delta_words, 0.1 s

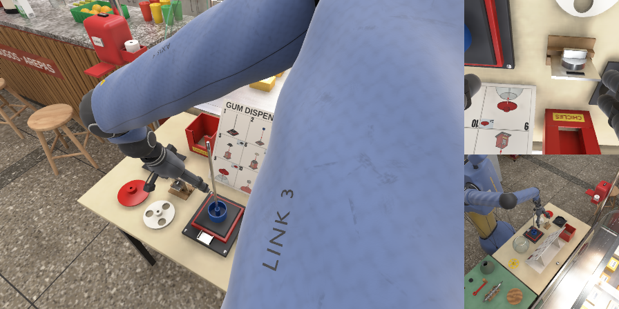R -168 588 440, 17 94 30, -88 1 47, 135, tips 0 -80 177, 15 77 178, -15 78 178. Base. Camera 709, -2 74 68, 100 2 0

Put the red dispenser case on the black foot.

R left 10 up 10 away 51 tipleft 1 close 1t500501500i500500500m500500500 B500500500
